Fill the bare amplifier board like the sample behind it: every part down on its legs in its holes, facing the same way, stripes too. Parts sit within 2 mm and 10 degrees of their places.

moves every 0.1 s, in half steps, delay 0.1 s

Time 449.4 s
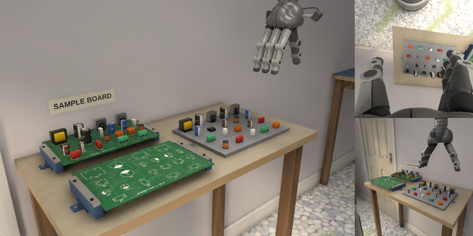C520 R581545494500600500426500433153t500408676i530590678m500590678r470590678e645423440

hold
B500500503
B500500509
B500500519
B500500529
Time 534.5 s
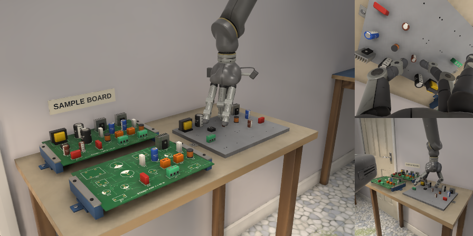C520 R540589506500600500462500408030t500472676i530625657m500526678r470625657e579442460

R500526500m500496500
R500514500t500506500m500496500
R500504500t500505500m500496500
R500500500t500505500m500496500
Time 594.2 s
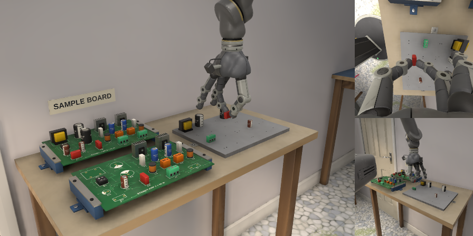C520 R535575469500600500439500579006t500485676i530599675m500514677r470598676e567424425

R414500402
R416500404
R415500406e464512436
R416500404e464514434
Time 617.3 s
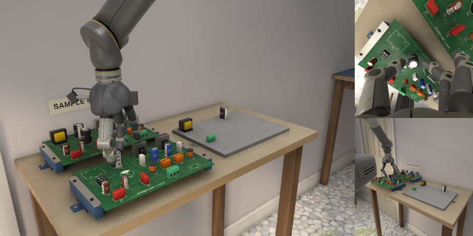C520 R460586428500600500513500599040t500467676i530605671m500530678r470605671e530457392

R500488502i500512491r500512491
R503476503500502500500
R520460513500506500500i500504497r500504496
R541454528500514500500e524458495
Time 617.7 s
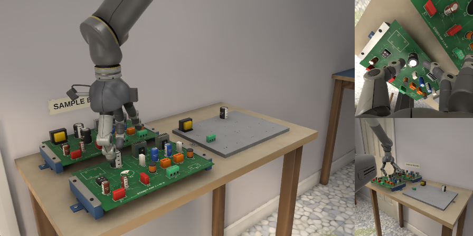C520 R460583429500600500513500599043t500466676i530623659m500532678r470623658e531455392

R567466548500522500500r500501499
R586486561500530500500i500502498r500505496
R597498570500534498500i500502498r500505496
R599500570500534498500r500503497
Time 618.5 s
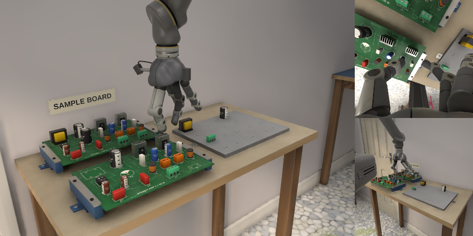C520 R496576454499600500554500584043t500466676i530622659m500532678r470622659e543438400

R597522570500532498500
R592540565500532498500
R576554555500526498500
R556558540500520500500
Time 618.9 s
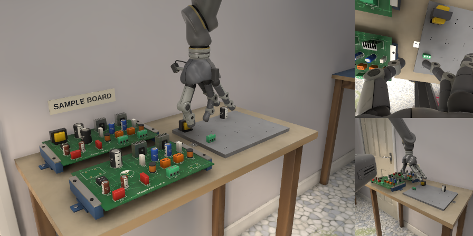C520 R517581469500600500573500568043t500466676i530622659m500532678r470622659e545438411

R530544519
R511522507502504500500
R500508500
R500502500
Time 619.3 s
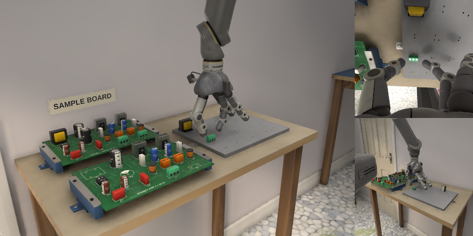C520 R525590475500600499579501561043t500466676i530622659m500532678r470622659e544442419

hold
hold
R500514500t500504500i500502498m500496500r500502498
R500526500m500495500
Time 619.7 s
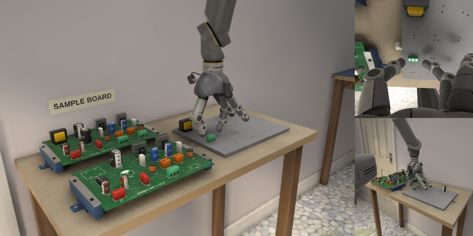C520 R525591475500600500580500561043t500466676i530622659m500532678r470622659e544442419

R500524500t500504500m500495500
R500514500t500504500m500495500r500503497
R500506498t500504500m500495500
Rt500504500m500495500
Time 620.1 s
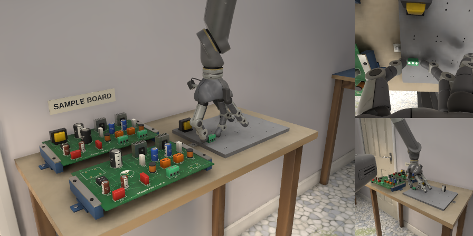C520 R525595475500600500580500561034t500470675i530621660m500527678r470621660e542445421

Rt500504500m500495500
Rt500504500m500495500
Rt500501500m500498499
Rt500503499i500501499m500493497r500502498
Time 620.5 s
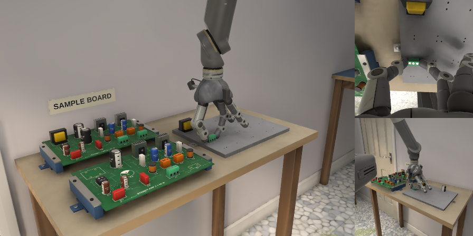C520 R525596475500600500580500561026t500473676i530621660m500523679r470621661e542445421

R500498500t500507497i500497502m500488495r500498502
R500488500t500508497i500493505m500487495r500494505
R499472496i500492506r500492506
R492446473i500495504r500492506
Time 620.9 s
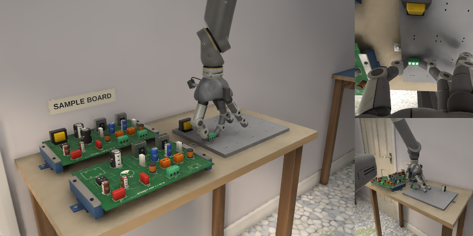C520 R525594475500600500580500561024t500474675i530613667m500521677r470617664e542445420

R482426446i500498501r500493505
R473438414r500494504
R466462391
R462484382
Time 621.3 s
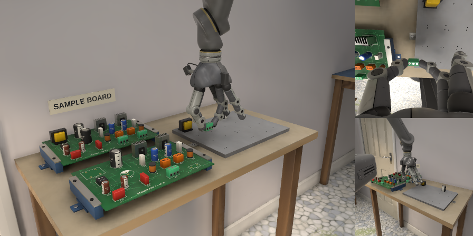C520 R520581460499600500580501560024t500474675i530605672m500521677r470609670e547435407

R460496380i500504497r500497502
R462508382
R466516391
R474528418
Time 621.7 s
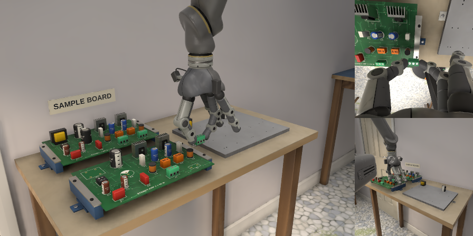C520 R512581434500600500580500561024t500474675i530602674m500521677r470606672e549432389

R485536451
R493530478
R497516495
R500506500
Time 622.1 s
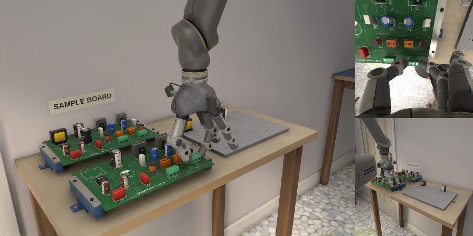C520 R509587424500600500580500560024t500474675i530602674m500521677r470605672e546436382

hold
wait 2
R500502500
R500502500500500502500
R500502500
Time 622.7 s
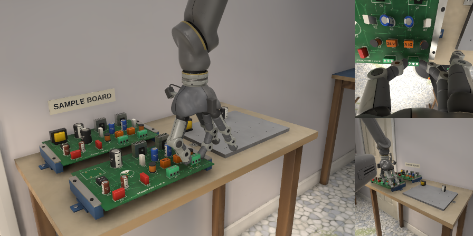C520 R509588424500600500580500561024t500474675i530602674m500521677r470605672e545436383

R500502500
R500504500
R500508500
R500508500
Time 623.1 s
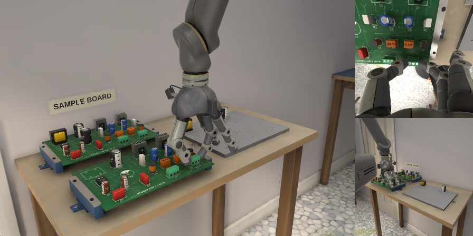C520 R509588424499600500580501561024t500474675i530602674m500521677r470605672e545436384

R500506500
R500504500
hold
hold
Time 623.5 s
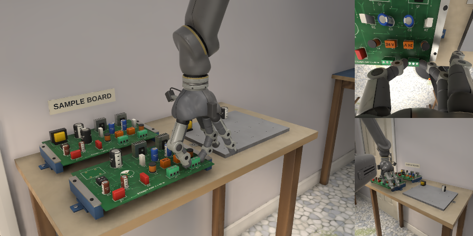C520 R509590424499600500580501561024t500474675i530602674m500521677r470605672e544437384

hold
Rt500504499i500503498m500494498
Rt500499500i500501500m500499500
R500502500t500498500m500501500
Rt500497500m500503500
Rt500497500m500503500
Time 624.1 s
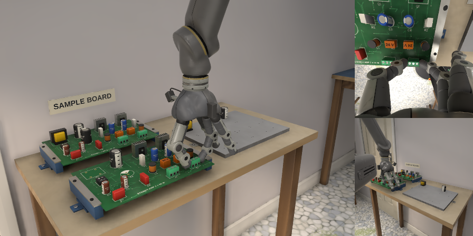C520 R509590424499600500580501561027t500472675i530602674m500523678r470605672e544437384

Rm500503500r500501499
Rt500499500i500510494m500503500r500509494
Ri500516489m500503500r500511492
R500498500t500499500i500515489r500511492
R500490500i500513490r500506495
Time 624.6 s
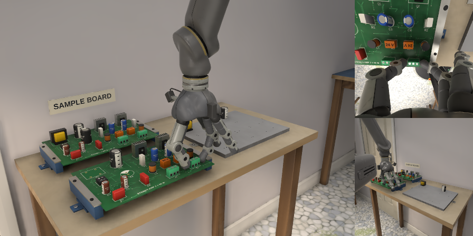C520 R509590424499600500580501561034t500470675i530610669m500527678r470612667e544437384

R502480500i500506495r500507494
R502468500m500501500
R500460500i500505495
R498468500
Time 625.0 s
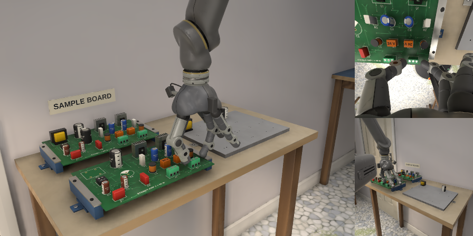C520 R509586424499600500580501561036t500469675i530621660m500528678r470614666e546435383

R498482500r500506495
hold
R500498500
hold
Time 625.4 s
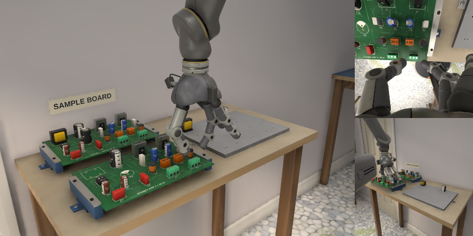C520 R509581424499600500580501561036t500469675i530624657m500529678r470615665e549432382

Rr500505496
R500500502t500496500m500504500
R504494511r500505496
R510488529r500505496
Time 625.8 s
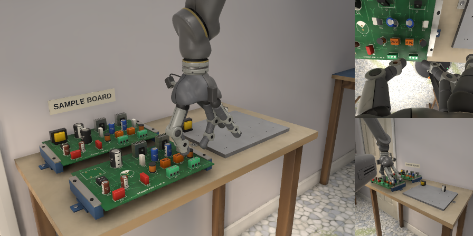C520 R509581425499600500580501561039t500468675i530624657m500530678r470618663e549432382

R520482562r500505496
R531482594r500505496
R537488613
R538496618
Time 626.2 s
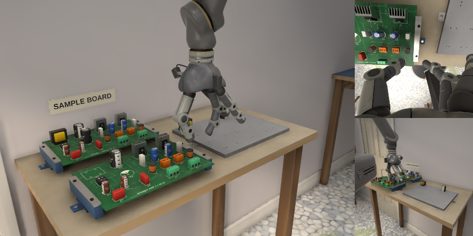C520 R514577441499600500580501561044t500466675i530624657m500532678r470624658e550430389

R540500620500500498500
R540500620r500502498
R542498621
R542500619
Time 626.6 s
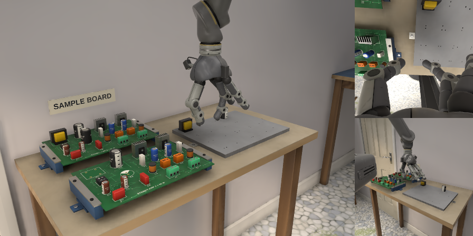C520 R523577467500600500579501561044t500465675i530624657m500532678r470623659e549433406

R540500618
R538500620
R540500620
R542500621
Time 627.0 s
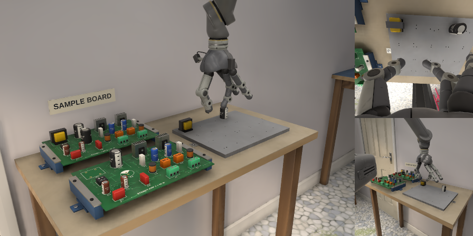C520 R532577494500600499579500561044t500465675i530624657m500532678r470623659e549438424

R540506620
R537516613
R531530596
R524540571
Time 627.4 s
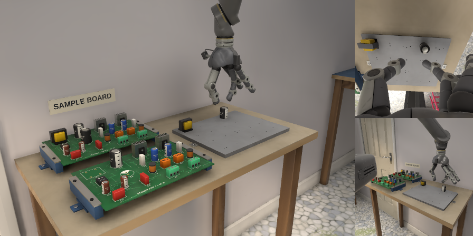C520 R541580520500600499579500561044t500465675i530624657m500533678r470623659e552448442

R513532540
R503518513
R498508500
hold
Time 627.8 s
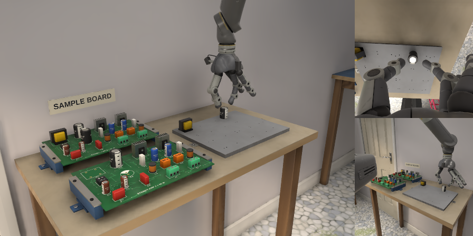C520 R543586528500600499579501561044t500465675i530624657m500533678r470623659e553456451

hold
hold
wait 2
R498498500
hold
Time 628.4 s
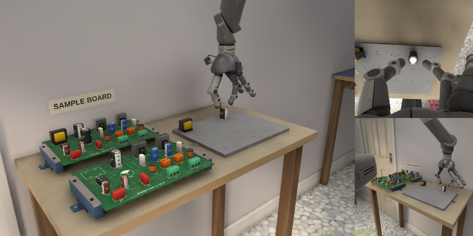C520 R543586528500600500580500561044t500465675i530624657m500533678r470623659e553456450

hold
hold
R500518500t500504500m500495500r500502498
R500532500
R500528500
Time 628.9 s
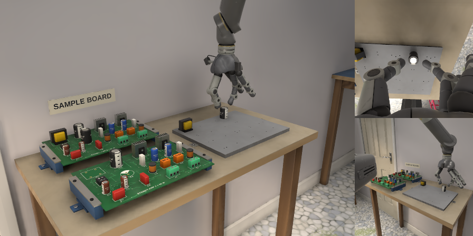C520 R543587528500600500579500561043t500466675i530624657m500532678r470623659e552457451

R500516500t500504500m500495500
Rt500504500m500496500
Rt500504500m500496500
R500500500t500504500m500496500
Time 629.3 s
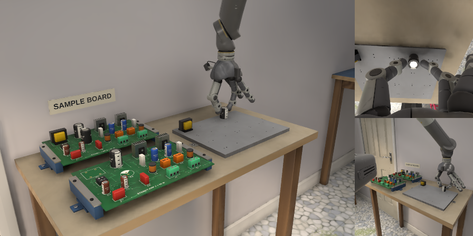C520 R543591528500600500579500561032t500471675i530624657m500526678r470622660e552459452

Rt500504500m500496500
Rt500499500m500495500
Rt500501500i500499501m500496499r500502498
R500498498t500505499i500496504m500491497r500499501
R500490498t500509497i500493506m500488495r500495504
R499474498500496498500i500492506m500489496r500492506
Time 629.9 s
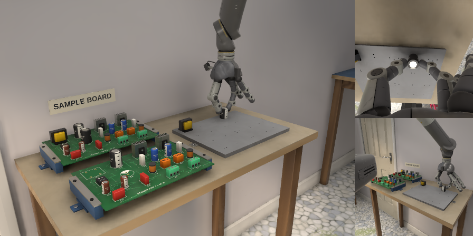C520 R543591528500600500580500561026t500472676i530624658m500522678r470621660e552459452

R488444483500484498500t500510497i500492506m500488496r500491507
R474420461500470500500t500509498i500492506r500492506
R457420437500450500500i500492505r500492505
R445436417498434500500i500492505r500496503
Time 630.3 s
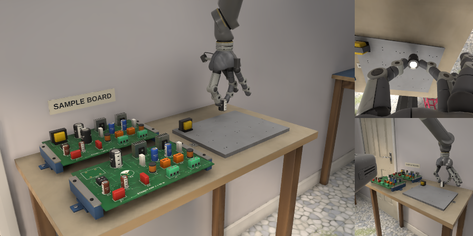C520 R540580524500600501572500570025t500474675i530614665m500522678r470612667e553450446

R439466412499428498500i500492505r500497502
R439488410498428500500i500492505r500496502
R439498408498426500500i500492505r500499501
R439500410500426500500i500491504r500499501
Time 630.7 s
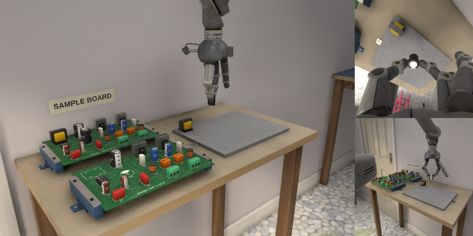C520 R527571505500600500526500597025t500474676i530605671m500522678r470607671e555438434

R437500409500428500500i500493503r500497501
R437500409498428500500i500495502r500499500
R439500410498428500500r500502499
R440500412498428500500
